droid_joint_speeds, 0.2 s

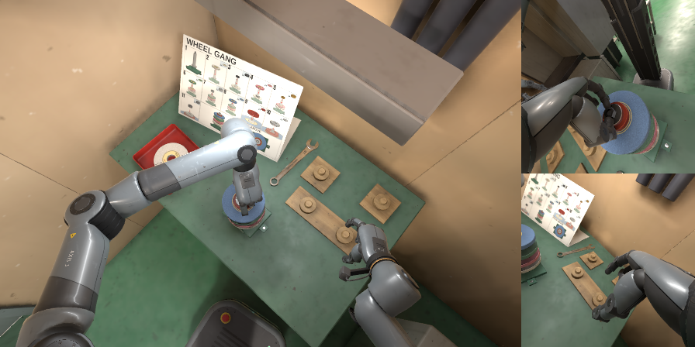R joints 51 66 -70 118 44 -44 65, 565 -98 228, -7 23 -97, 96 28 -1, 48, tips 17 2 124, 27 90 125, 6 44 75, -13 40 67. L joints 45 48 -43 85 100 -97 -94, 525 199 185, 0 1 -100, 67 74 1, 7, tips 17 -29 108, 25 -62 109, 6 -44 63, -14 -43 57. Torso joints 810. Base. Camera 351 18 1076, 28 20 -94, 53 -85 -2

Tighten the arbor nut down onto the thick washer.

[0.00, 0.01, 0.00, 0.01, 0.01, 0.01, -0.01, 0.50, 0.000, 0.000, 0.000, 0.000, 0.000, 0.000, 0.000, 0.000, 0.000, 0.000, 0.000, 0.000, -0.63, 0.52, 0.34, 0.78, -0.12, 1.26, 1.75, 0.89, 0.002, 0.014, 0.001, 0.000, -0.016, 0.002, 0.000, 0.000, 0.000, 0.000, 0.000, 0.000, -0.003, 0.000, 0.000, 0.00]
